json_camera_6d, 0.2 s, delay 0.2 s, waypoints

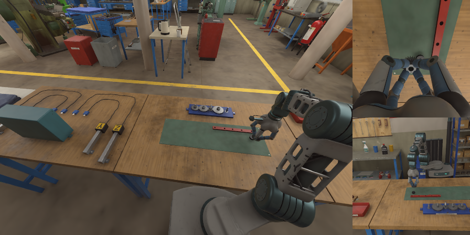R 486 104 732, 0 67 74, 79 -45 41, 19, tips 0 -19 156, 18 0 157, 0 19 157, -20 0 157. Base. Camera 697, 0 -68 -74
{"arm": {"position": [0.486, 0.104, 0.732], "rotation": [-0.611, -0.583, 0.535, 0.792, -0.453, 0.409], "gripper": 0.019, "thumb": [0.000, -0.019, 0.156], "index": [0.018, 0.000, 0.157], "middle": [0.000, 0.019, 0.157], "ring": [-0.020, 0.000, 0.157]}, "base": [0.000, 0.000, 0.000]}

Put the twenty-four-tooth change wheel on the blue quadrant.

{"arm": {"position": [0.455, 0.034, 0.789], "rotation": [-0.604, -0.588, 0.538, 0.797, -0.447, 0.406], "gripper": 0.004, "thumb": [0.000, -0.001, 0.147], "index": [-0.008, 0.000, 0.140], "middle": [0.000, -0.010, 0.140], "ring": [0.008, 0.000, 0.140]}, "base": [0.000, 0.000, 0.000]}
